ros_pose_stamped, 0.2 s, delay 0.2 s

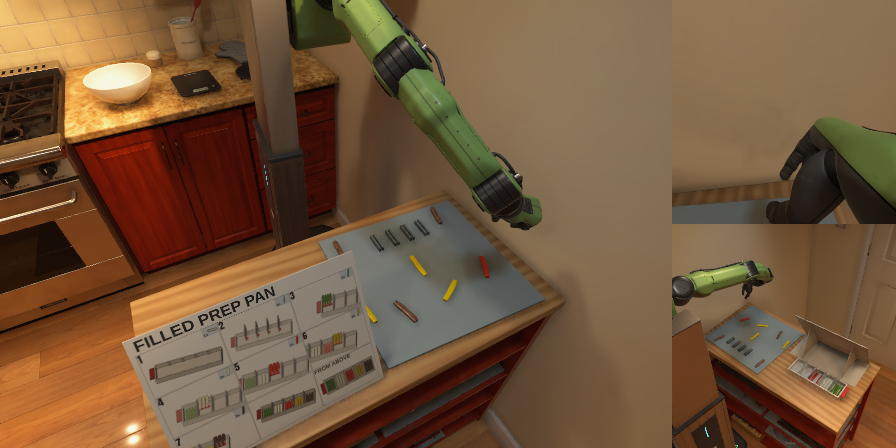R 286 -652 205, 13 45 -88, 95 -32 -2, 16, tips 15 25 124, 15 69 125, 6 43 75, -10 40 66. Base. Camera -298 -1147 830, 23 68 -69, 94 -33 -1
pose: {position: {x: 0.2864, y: -0.6519, z: 0.2050}, orientation: {x: -0.789, y: -0.566, z: -0.188, w: 0.149}}
gripper: {position: 0.0157}
thumb: {thumb_x: 0.0153, thumb_y: 0.0253, thumb_z: 0.1241}
index: {index_x: 0.0150, index_y: 0.0687, index_z: 0.1254}
middle: {middle_x: 0.0061, middle_y: 0.0434, middle_z: 0.0747}
ring: {ring_x: -0.0100, ring_y: 0.0402, ring_z: 0.0664}
base: {forward: 0.0000, left: 0.0000, turn_left: 0.000}

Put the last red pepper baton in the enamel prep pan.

pose: {position: {x: 0.2871, y: -0.6524, z: 0.1622}, orientation: {x: -0.786, y: -0.568, z: -0.190, w: 0.153}}
gripper: {position: 0.0163}
thumb: {thumb_x: 0.0154, thumb_y: 0.0251, thumb_z: 0.1241}
index: {index_x: 0.0144, index_y: 0.0687, index_z: 0.1251}
middle: {middle_x: 0.0059, middle_y: 0.0437, middle_z: 0.0739}
ring: {ring_x: -0.0103, ring_y: 0.0402, ring_z: 0.0663}
base: {forward: 0.0002, left: 0.0000, turn_left: 0.000}
